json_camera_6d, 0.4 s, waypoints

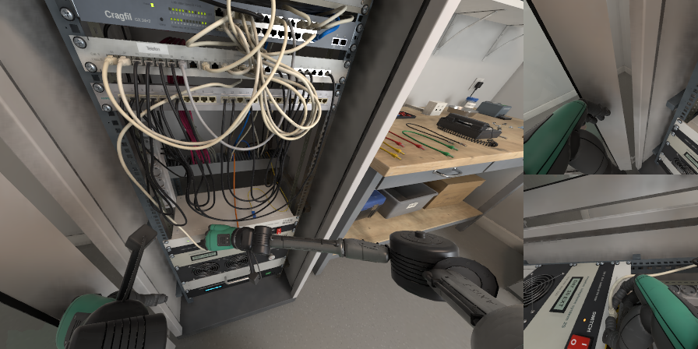R -163 222 609, -35 16 92, -94 0 -35, 1, tips 15 35 108, 18 57 109, 7 45 63, -10 43 56, -22 42 51. L -248 234 323, -8 46 88, 100 1 9, 96, tips 15 12 123, 21 -106 124, 4 -106 125, -13 -107 122, -28 -104 102. Camera 1168, 9 -80 -60
{"right": {"position": [-0.163, 0.222, 0.609], "rotation": [0.059, 0.987, -0.151, -0.936, 0.003, -0.351], "gripper": 0.001, "thumb": [0.015, 0.035, 0.108], "index": [0.018, 0.057, 0.109], "middle": [0.007, 0.045, 0.063], "ring": [-0.010, 0.043, 0.056], "little": [-0.022, 0.042, 0.051]}, "left": {"position": [-0.248, 0.234, 0.323], "rotation": [-0.032, -0.886, 0.463, 0.996, 0.010, 0.087], "gripper": 0.096, "thumb": [0.015, 0.012, 0.123], "index": [0.021, -0.106, 0.124], "middle": [0.004, -0.106, 0.125], "ring": [-0.013, -0.107, 0.122], "little": [-0.028, -0.104, 0.102]}}

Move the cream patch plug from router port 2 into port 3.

{"right": {"position": [-0.163, 0.231, 0.596], "rotation": [0.060, 0.987, -0.152, -0.935, 0.003, -0.354], "gripper": 0.000, "thumb": [0.022, 0.065, 0.084], "index": [0.025, 0.030, 0.086], "middle": [0.007, 0.045, 0.063], "ring": [-0.010, 0.043, 0.055], "little": [-0.022, 0.042, 0.051]}, "left": {"position": [-0.248, 0.234, 0.321], "rotation": [-0.031, -0.887, 0.461, 0.996, 0.010, 0.087], "gripper": 0.096, "thumb": [0.015, 0.012, 0.123], "index": [0.021, -0.106, 0.124], "middle": [0.004, -0.106, 0.125], "ring": [-0.013, -0.107, 0.122], "little": [-0.028, -0.104, 0.102]}}
